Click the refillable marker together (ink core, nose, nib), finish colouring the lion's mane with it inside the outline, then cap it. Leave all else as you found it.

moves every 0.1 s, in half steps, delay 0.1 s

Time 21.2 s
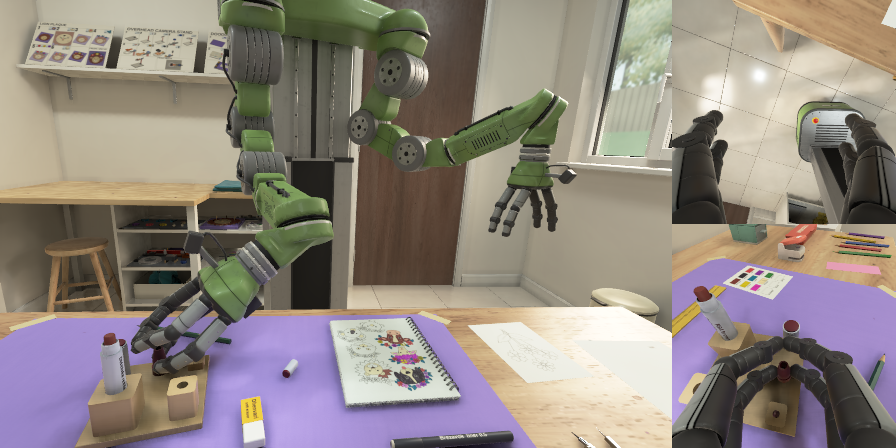C513 R442564346428557461452500588000t518493646i518506646m482513647r482485647e458516441 L608541438500600500408500461126t518574647i518426647m482426647r482574647e553503486

R498486502
R500472502
R500462502
R498454500
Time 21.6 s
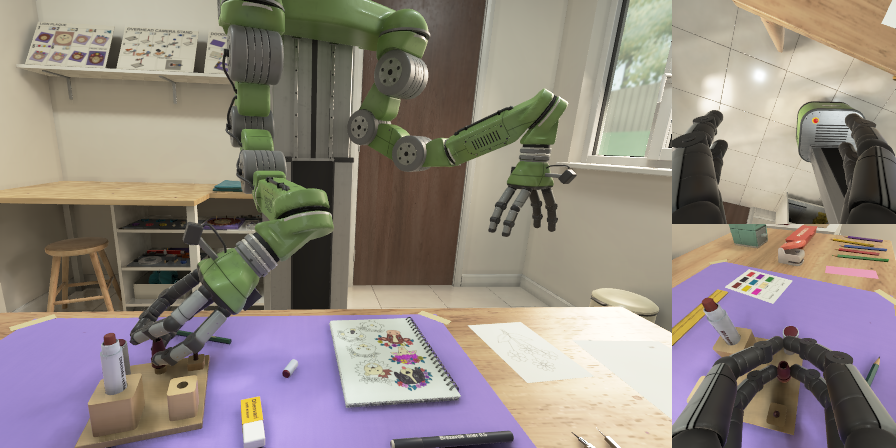C513 R442559346428557461452500588000t518493646i518506646m482513647r482485647e458514441 L608542438500600500408500461126t518574647i518426647m482426647r482574647e553503486

R498436496
R498418490
R497412476
R493420460
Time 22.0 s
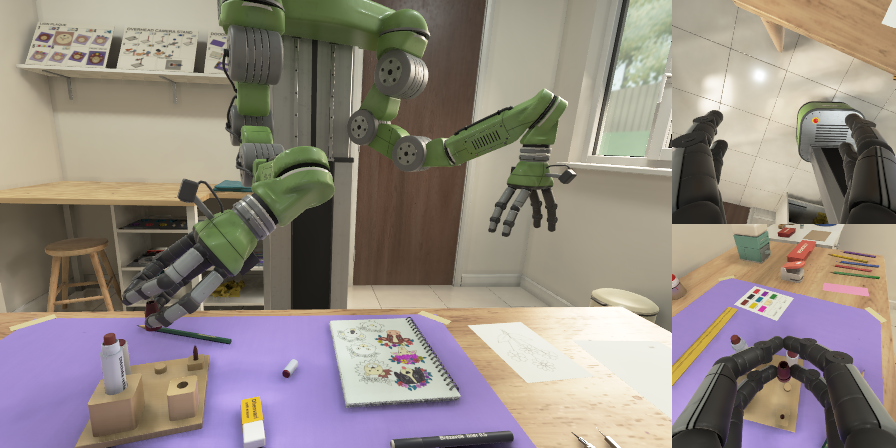C513 R442545344428558461452500588000t518493646i518506646m482513647r482485647e458511441 L608541438500600500408500461126t518574647i518426647m482426647r482574647e553503486

R491440440
R490462426
R490486434
R493502452
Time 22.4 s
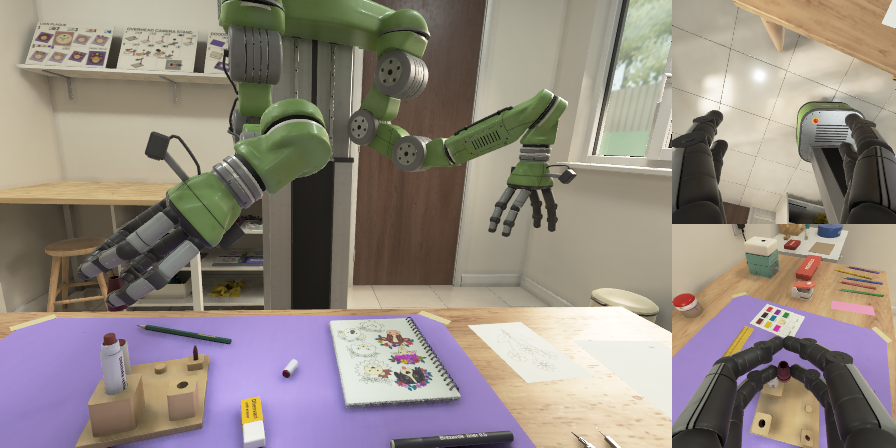C513 R440534329428557462453500588000t518493646i518506646m482513647r482485647e461505426 L608542437500600500408500461126t518574647i518426647m482426647r482574647e553503486

R497506476
hold
hold
hold
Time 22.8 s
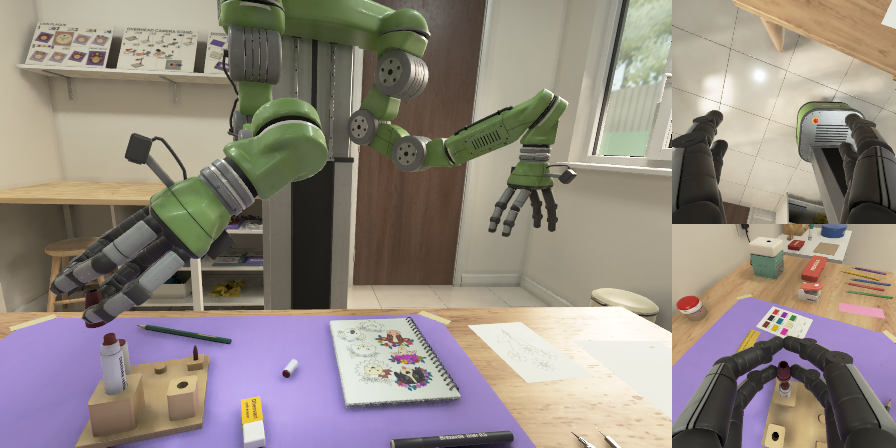C513 R439535325428557461453500588000t518493646i518506646m482513647r482485647e462505423 L608541438500600500408500461126t518574647i518426647m482426647r482574647e553503486

hold
hold
R506506506494500510500
R512512510490500520500
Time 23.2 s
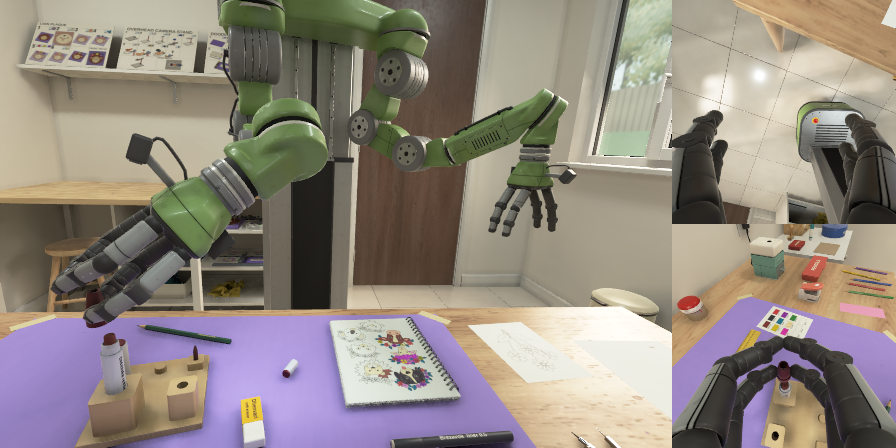C513 R440535325427556461452500588000t518493646i518506646m482513647r482485647e462505423 L608542438500600500408500461126t518574647i518426647m482426647r482574647e553503486

R514514510487500522500
R514514510488500520500
R508518508492500512500
R502518502
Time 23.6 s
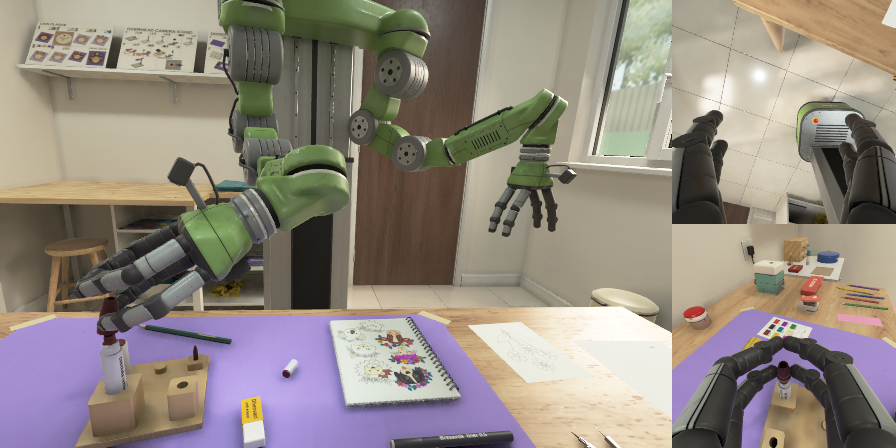C513 R443538327420541456452501588000t518493646i518506646m482513647r482485647e464509426 L608542438500600500408500461126t518574647i518426647m482426647r482574647e553503486

R498514500500500502500
R498508502
R498506502
R498506502
